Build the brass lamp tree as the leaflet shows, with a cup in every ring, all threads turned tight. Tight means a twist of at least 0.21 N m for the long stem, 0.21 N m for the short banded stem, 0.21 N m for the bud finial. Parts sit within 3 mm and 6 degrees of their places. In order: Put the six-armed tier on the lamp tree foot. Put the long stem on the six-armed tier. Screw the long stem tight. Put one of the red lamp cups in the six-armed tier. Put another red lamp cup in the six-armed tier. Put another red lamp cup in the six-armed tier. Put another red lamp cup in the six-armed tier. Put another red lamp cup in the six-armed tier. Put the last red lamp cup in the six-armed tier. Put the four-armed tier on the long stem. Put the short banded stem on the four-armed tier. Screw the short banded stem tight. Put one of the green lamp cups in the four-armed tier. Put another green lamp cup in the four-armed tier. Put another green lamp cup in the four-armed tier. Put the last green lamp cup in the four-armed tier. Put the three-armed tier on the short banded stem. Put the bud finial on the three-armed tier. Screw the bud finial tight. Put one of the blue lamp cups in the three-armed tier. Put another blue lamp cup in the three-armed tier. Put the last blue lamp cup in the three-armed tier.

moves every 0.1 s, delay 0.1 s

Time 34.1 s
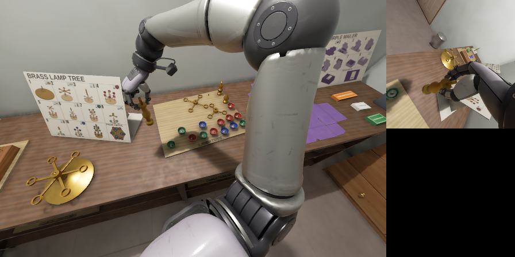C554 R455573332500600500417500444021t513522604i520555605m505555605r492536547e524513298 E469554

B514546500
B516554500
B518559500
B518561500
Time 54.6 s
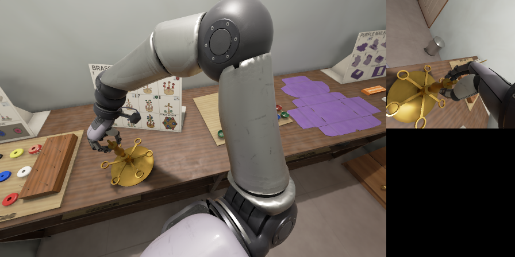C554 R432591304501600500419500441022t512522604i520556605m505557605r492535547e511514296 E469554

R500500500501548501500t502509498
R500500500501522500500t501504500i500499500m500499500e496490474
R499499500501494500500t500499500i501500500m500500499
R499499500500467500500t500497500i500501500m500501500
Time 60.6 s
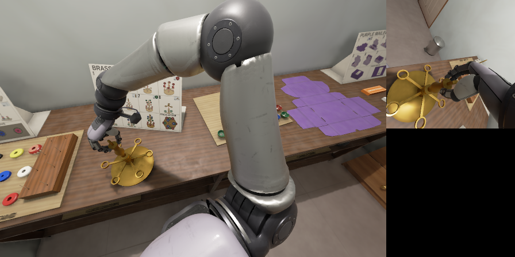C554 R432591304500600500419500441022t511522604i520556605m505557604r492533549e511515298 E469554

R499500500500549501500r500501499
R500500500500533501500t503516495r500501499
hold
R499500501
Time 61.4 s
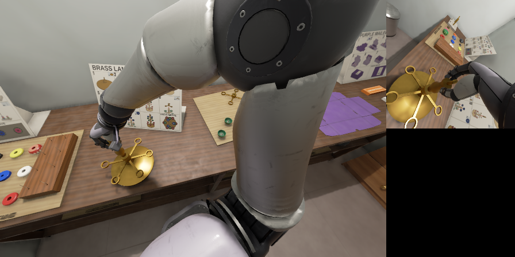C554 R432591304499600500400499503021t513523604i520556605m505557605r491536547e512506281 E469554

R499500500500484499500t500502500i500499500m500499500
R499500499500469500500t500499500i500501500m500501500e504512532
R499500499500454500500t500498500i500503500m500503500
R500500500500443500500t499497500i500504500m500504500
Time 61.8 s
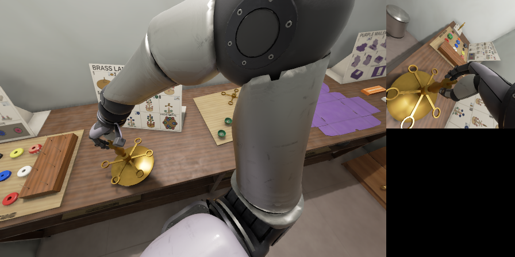C554 R432591304500600500401500487023t513521604i520557605m505558605r491536546e513508286 E469554

R500500501500438500500t499495500i500506500m500506500r500499502
R500500501500436500500t500501500i500499500m500500501r500498509
R500500501500436500500t500508499i499495500m500496500r500498508
R500500500500439500500t501515498i499492499m500492499r500500503e464533517
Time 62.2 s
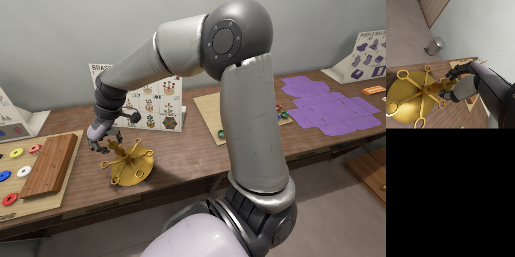C554 R432591304500600500433500426032t513518604i520561605m505563605r492535549e510518301 E469554

R500500499500447500500t500499500i500497500m500495500r500500502
R499499498499464500500t499503499i500498499m500499499
R499499498500492500500t499509498i499495499m500497499r500500499
R500499499500520500500t500513497i499495499
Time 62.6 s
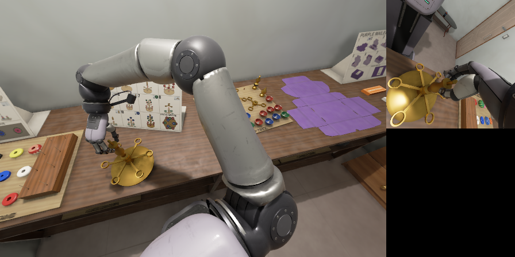C554 R432591304500600500490500401024t514521604i520557605m505557605r492534555e499528306 E469554

R501499499500543500500t499511497
R500499498500556500500t500512497i499494499m500496499r500500498
R500499498500562500500t501511497i499493498r500500498e533465477
R500499498500564500500t502513496i499493498m500494498r500500498
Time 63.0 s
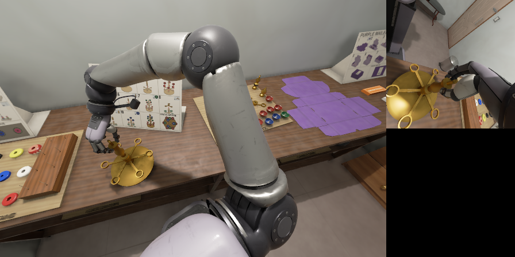C554 R432591304500600500455500411022t512523604i520557605m505557605r492534552e506522304 E469554

R499499499500565500500t503515496i499493498r500500498
R499499499500562500500t503517495i499493498r500500498
R500499499500554500500r500501498
R500499500500537501500t502510498i500496499m500496499r500500499
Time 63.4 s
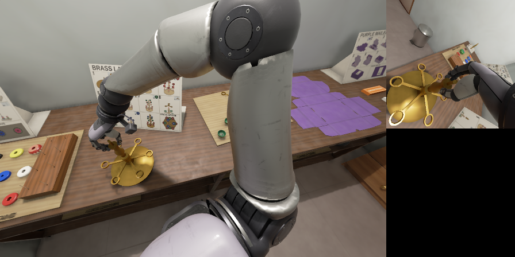C554 R432591304500600500406500466021t512522604i520556605m506557605r492534550e513511292 E469554

R500499500500508501500t501501500i500499500m500499500r500500501
R499499500500480500500t500498500i500501500m500501500e502508520
R499500500500457500500t500497500i499503500m500502500
R500500500501444500500t500497500i500504500m500504500
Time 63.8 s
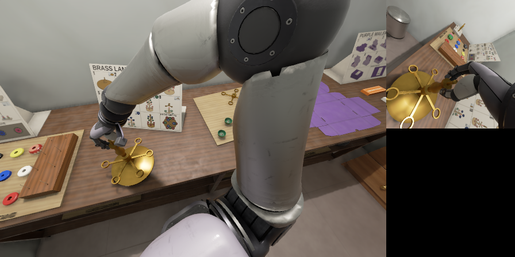C554 R432591304500600500401500486024t511521604i520557605m506558605r492534550e514508287 E469554

R500500500501438500500t500495500i500506500m500506500r500500501
R500500501500436500500t501502500i500499500m500499500r500499506e477535535
R500500500500436500500t502508499i500495499m500495499r500499505
R500500499500439500500t501503500i500499500m500499500
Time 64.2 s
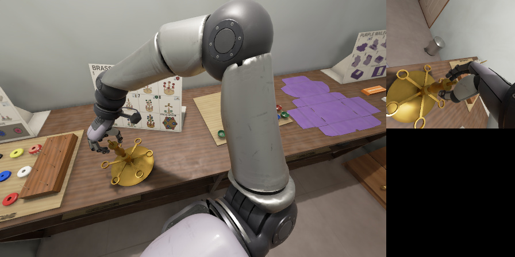C554 R432591304500600501432500426032t511517604i520561605m506562605r492534552e510518301 E469554

R500500499500446500500t501501500i500500501m499500500
R500500499499463499500t500507499i500498500m500498500r500500499
R500499498500492499500t501514496i499493498m500494498r500500498
R500499498500520499500t501516496i499492498m500493498r500500497
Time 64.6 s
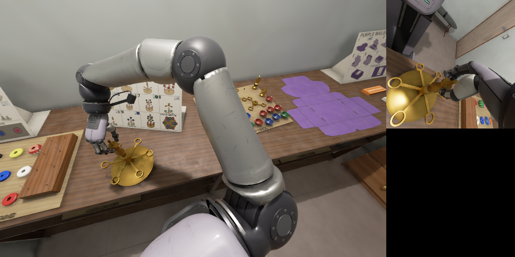C554 R432591304499600500490500401025t513521604i520558606m505559605r492534555e499528306 E469554

R500499498500543500500
R500499498500556500500t501516495i499493498m499493498r500500498e534469487
R500499498500563500500i499493498r500500498
R500499498500565500500t502514496m500495499r500500498
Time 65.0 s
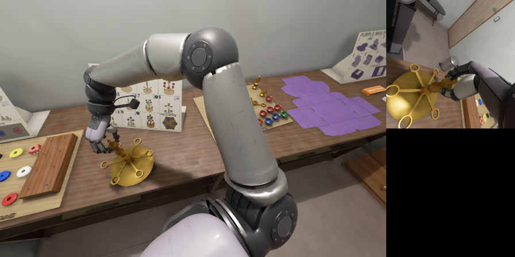C554 R432591304500600500455500411021t512523604i520557605m505557604r492534552e506523304 E469554

R499499498500565501500t502516495m500494498r500500498
R499499499500561501500t503516495r500501498e509468451
R500499499500554501500r500501498
R500499500500537500500t502510498i500496499m500496499r500500499
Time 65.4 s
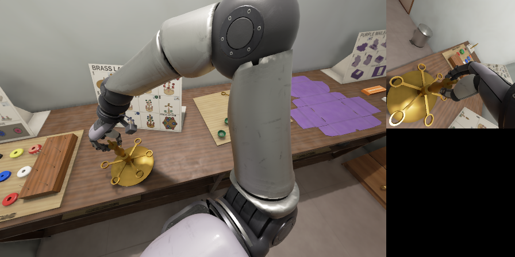C554 R432591304500600500406500466021t512523604i520556605m505557604r492534549e513511293 E469554

R499499500501508500500t500501500i500499500m500499500r500499501
R499499500501480500500t500498500i500501500m500501500
R499499500500457500500t500497500i500502500m500502500
R500500500500444500500t500497500i500504500m500504500
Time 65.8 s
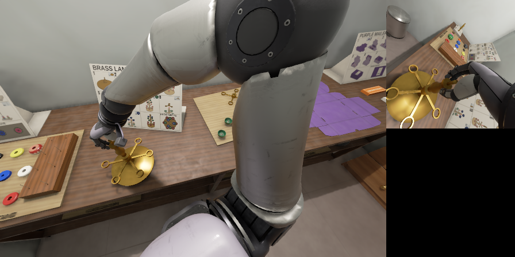C554 R432591304500600500401500486024t512521604i520557605m505558605r492533549e513508287 E469554

R500500500500438500500t500495500i500505500m500505500r500500501e487533545
R500500500500436500500t501501500i500501500m501500500r500500506
R500500500500435500500t501508499i500496500m500496500r500500505
R500500500500439500500t501506500i500496500r500501504
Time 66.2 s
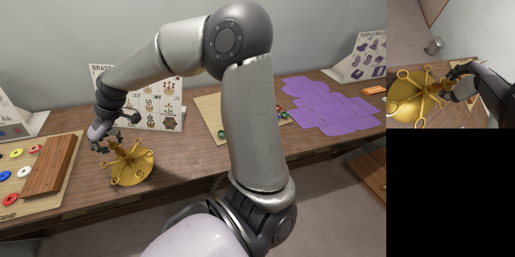C554 R432591304500600500432500426032t512517604i520561605m505562605r492533551e510518302 E469554

R500500500500447500500t500499500i500496500m500496500
R500499499500464500500t500504499i499500500m500499500
R500499498500492499500t500511497i499496499m500497498r500500498
R501500498500520499500t501517495i499494498m500494497e512489496
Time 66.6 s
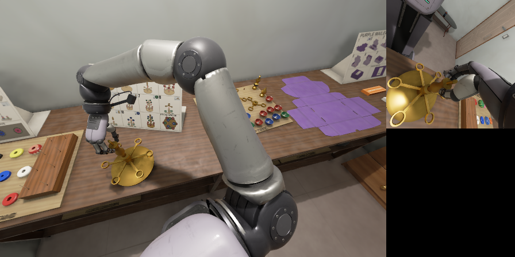C554 R432591304499600500489500401025t513520604i520558605m505558605r492534555e500528307 E469554

R501499499500543500500r500500498
R500499498500556500500t502515496i499493498m500493498r500500498
R500499498500562500500t503515496r500500498
R500499498500565500500r500500498e528464469
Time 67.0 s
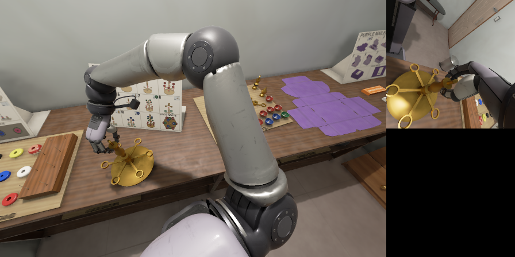C554 R432591304500600501455501411022t512523604i520557605m505557604r492534553e506523305 E469554

R500499498500565501500r500500498
R500499498500562501500
R500499499500554501500r500500498
R500499499500537500500t502510498i500496499m500496499r500500499
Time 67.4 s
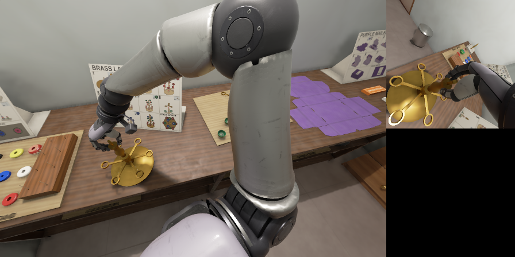C554 R432592304500600500406500465022t512522604i520557605m505556604r492534550e514511293 E469554

R500499499500509500500t501501500i500499500m500499500r500500501
R500499499500481500500t500499500i500501500m500501500e502508518
R500499499500457500500t501498500i500503500m500502500
R500500500500444500500t500497500i500504500m500503500
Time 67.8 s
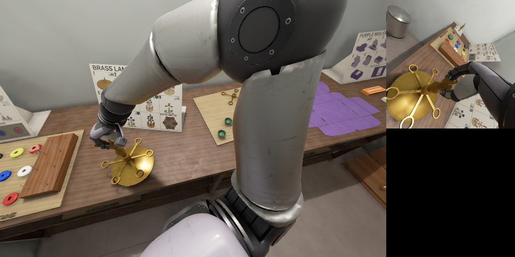C554 R432591304500600500401500486024t511521604i520557605m505558605r492534550e514508288 E469554

R499500500500438500500t500495500i500505500m500505500r500500501
R499500501500436500500t501500500i500497500m500497500r500500505e477535536
R500500501500436500500t501501500i500497500
R500500500500439500500t501501500r500500503
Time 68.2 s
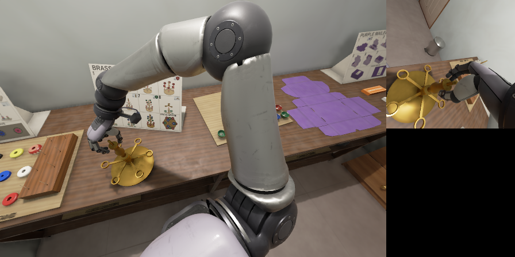C554 R432591304500600500433500426031t512517604i520561605m505561605r492534552e510519302 E469554

R501500499499447500500t501501500i500501500m500501500
R501500499499459500500t501508499i500498500m500498499r500500499
R501499499500476500500t501514497i499495499m500495498r500500497
Rt501516496i499493499m500492498
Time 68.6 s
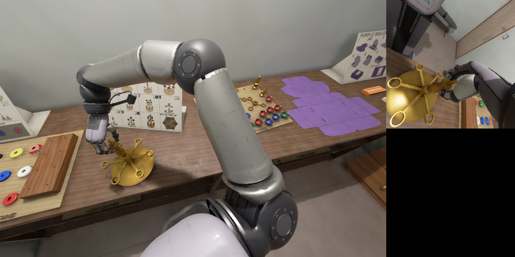C554 R432592304499600500491500400025t513520604i520558605m505558605r492534555e500529307 E469554

R500499498500497499500m500493498
Rt500514496i499493498m500492497r500500498
Rt500515496i499492498r500500498
R501499498500501500500r500500498
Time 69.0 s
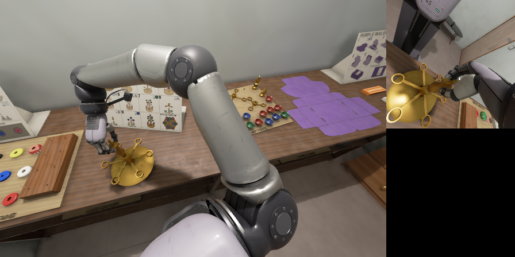C554 R432592304500600500500500400021t513522604i520557605m505556605r492534552e497530307 E469554

R501499498500510500500i500493499m500492498r500500498
R500499499500523500500
R500499499501539500500r500501498
R500499499501552500500t502515496i499495499m499493498r500501498e534471490
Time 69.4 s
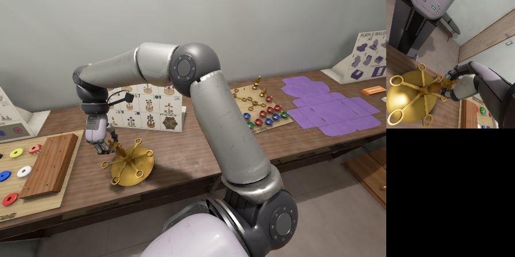C554 R432592304500600500490500400021t512522604i520556605m506556605r492534550e500529307 E469554

R500500499500560500500t502512497i499496499m499494498
R500500499500564501500t502510498i499497499m500495498r500501499
R500500499500565501500t502509498i499498499m500496498r500501499
R500499499500564500500t502508498m500496499e514465453
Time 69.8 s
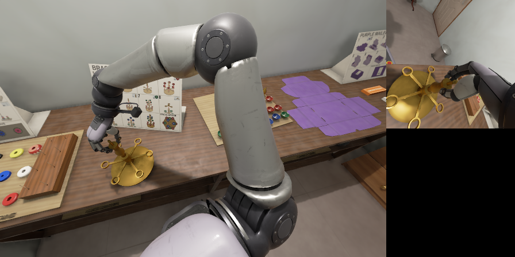C554 R432592304500600500432500427021t512522604i520556605m505556605r492535548e510519302 E469554

R500499499500558500500t502510498
R500500500500548500500
R500500500501522500500t501504499i500499500m500498499
R500500500501494500500t500499500i501500500m500500499
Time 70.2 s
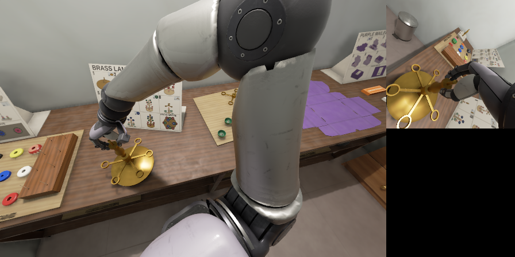C554 R432591304500600500401500488022t512522604i520556605m505557605r492536547e514508287 E469554

R499500500500467500500t500497500i500502500m500501500
R500500500500449500500t500496500i500503500m500503500e500525547
R500499500500440500500t500496500i500504500m500504500
R500499500500436500500t501503500i500498500m500498500r500498508
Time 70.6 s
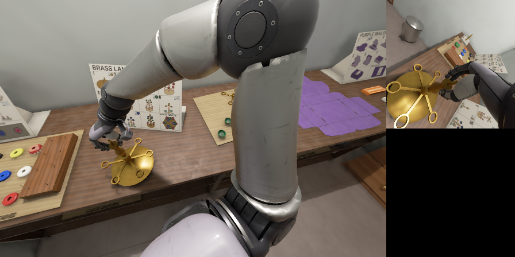C554 R432591304500600500406500465027t512519604i520558605m505559605r492536547e514511294 E469554

R500500500500436500500t501506500i499497500
R500500500500436500500t501502500i500499500m500499500
R500500500499443500500t500503500i499500500m500499500
R499500499499453500500t500509498i500497499m500496498r500500499
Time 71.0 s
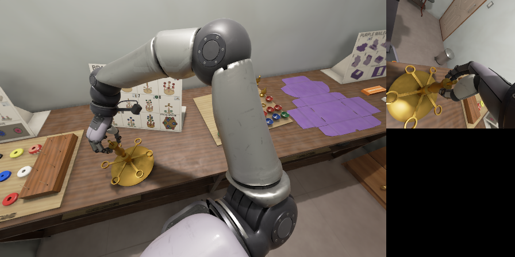C554 R432591304500600501456501410025t513521605i520558605m505558605r492534554e507523306 E469554

R500500499500478500500t501515496i499493499m500493498r500500497e483510499
R500500498500506500500t501516495i499492498m500493497
R500499498500533500500t500516495i499492498m500492498r500500498
R500499498500551500500i499492498r500500498
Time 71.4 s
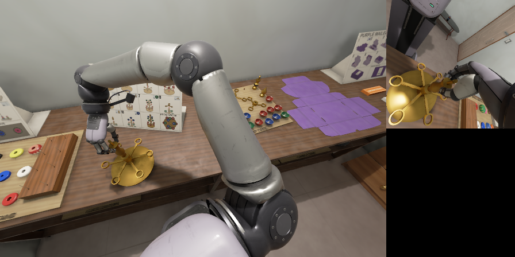C554 R433592304500600500489500401022t514523604i520557605m505557605r492534552e500529307 E469554

R500499498500560500500r500500498
R500499498500564500500t502516495r500500498
R500499499500564500500
R500499499500564500500t503516496i499494499r500501498e513465453
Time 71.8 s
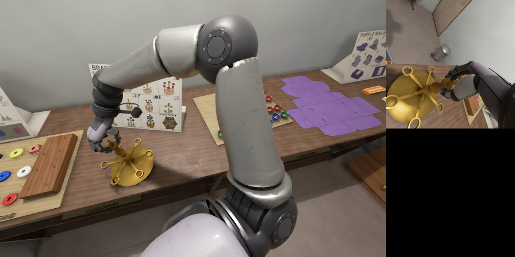C554 R432592304500600500432500427021t512522604i520556605m505556605r492534550e511519303 E469554

R500499499500558500500
R500499500500548500500t503513497i499495499m500495498
R500499500500522500500t501505499i500498499m500498499
R500500500501494500500t500499500i500500499m500500499r500499501
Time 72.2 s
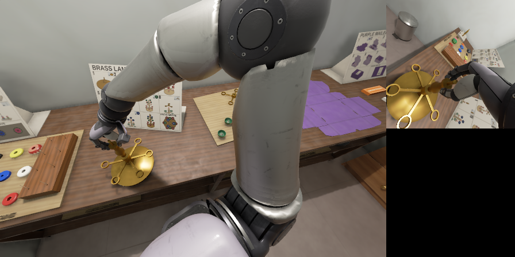C554 R432591304500600500401500487021t512523604i520556605m505557605r492535548e514508287 E469554

R499500500500467500500t500498500i500502500m500501500
R499500499500449500500t500497500i500503500m500503500e500525546
R500499500500440500500t500496499i500504500m500504500
R500500500500437501500t501501500i500498500m500498500r500500506
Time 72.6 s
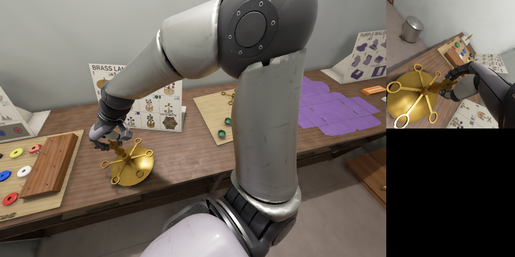C554 R432591304500600500406500465026t512520604i520558605m505559605r492534549e514512294 E469554

R500500501500436500500t501507500i500498500
R500500501500436500500t502514498i500494499m500494499r500500503
R500500500500442500500t502518495i499493498m500493497r500500498
R499500499500452500500t500516495
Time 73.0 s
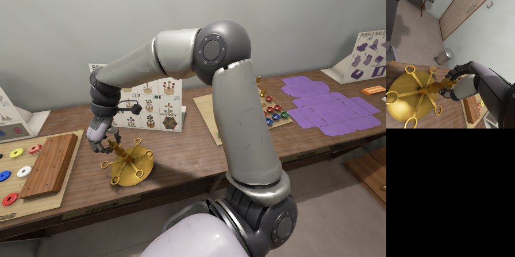C554 R432591304500600501456500410023t514522605i520557605m505558605r492534554e507524306 E469554

R499500498500478500500i499492498m499491497e483510499
R500499497500506500500r500500498
R500499498500534500500t498515496m500492498r500500498
R499499498500551500500r500500498
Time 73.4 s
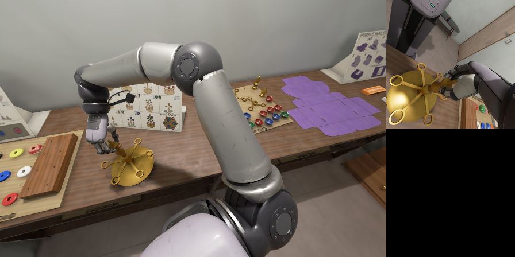C554 R433592304500600500489500401021t514523604i520556605m505557605r492534551e500529307 E469554

R499499498500560500500
R499500499500564500500i499495499r500501498
R499500499499565500500t501515496m499493498e523464463
R499500499499564500500t501513496i499497499m499494498
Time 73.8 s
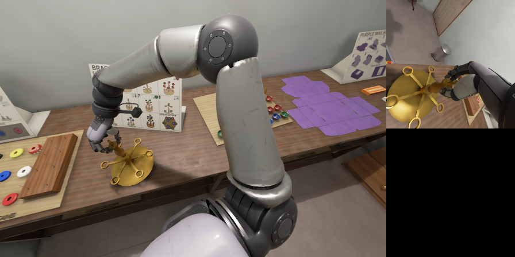C554 R432592304500600501432500427021t512522604i520555605m506557605r492534549e511519303 E469554

R499500500500558500500t501512497r500501499
R499500501501548500500t501510497i499498499m500495498
R499500501501523500500t501504499i500499500m500498499
R499500501500494501500t500499500i501500500m501500500r500499501
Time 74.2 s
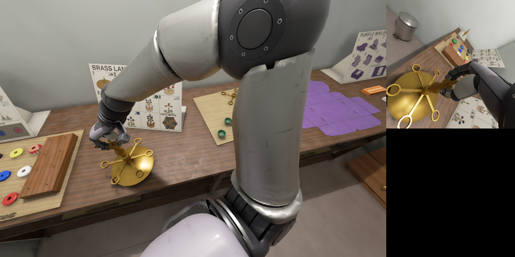C554 R432591304500600500401500487022t512522604i520556605m505557605r492535548e514508288 E469554

R499500501500467500500t500498500i500501500m500502500
R500500501500449500500t500497500i500503500m500503500
R500500501500440500500t500497500i500505500m500504500e492532547
R500500500500436500500t501503500i500500501m500498500r500499507
